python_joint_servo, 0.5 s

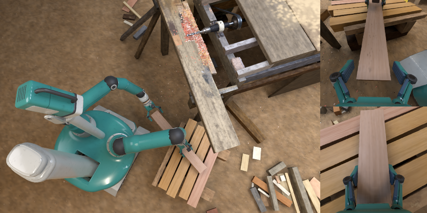R joints 48 46 119 -112 52 -7, 253 -576 216, -24 -59 -77, -92 38 -1, 67. L joints -25 87 78 66 42 35, 390 -251 213, -32 -76 -56, -92 39 1, 96. Torso joints 27. Camera 39 -467 1765, 27 14 -95, 46 -89 0
right.servo_j([0.841, 0.796, 2.081, -1.963, 0.899, -0.125])
right.gripper.move(0.067)
left.servo_j([-0.428, 1.515, 1.362, 1.145, 0.741, 0.619])
left.gripper.move(0.096)
torso.move(0.027)

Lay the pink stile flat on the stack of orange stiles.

right.servo_j([0.949, 0.777, 2.051, -2.037, 0.861, -0.179])
right.gripper.move(0.057)
left.servo_j([-0.356, 1.309, 1.473, 1.006, 0.804, 0.720])
